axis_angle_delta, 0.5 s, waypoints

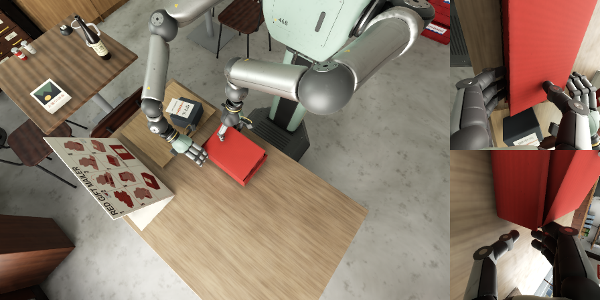R 605 -81 38, -9 74 -67, -10 66 74, 19, tips 0 -19 145, 23 18 147, 0 18 147, -23 18 147. L 453 -44 105, 25 0 -97, 97 -1 25, 61, tips 0 40 145, 23 -38 146, 0 -38 146, -23 -39 147. Base. Camera 729 229 894, -24 -28 -93, -64 77 -6

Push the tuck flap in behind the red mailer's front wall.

right position: -0.1 0.1 0.0; rotation: -0.47 -0.21 0.85 0.1; gripper: 2.0; thumb: 0.0 0.0 0.0; index: 0.0 0.2 0.2; middle: 0.0 0.0 0.0; ring: 0.0 0.0 0.0
left position: -1.4 0.3 -0.4; rotation: 0.00 1.00 0.01 12.6; gripper: 5.8; index: 0.0 0.1 0.0; middle: 0.0 0.1 0.0; ring: 0.0 0.2 0.0
base: 0.0 0.0 0.0
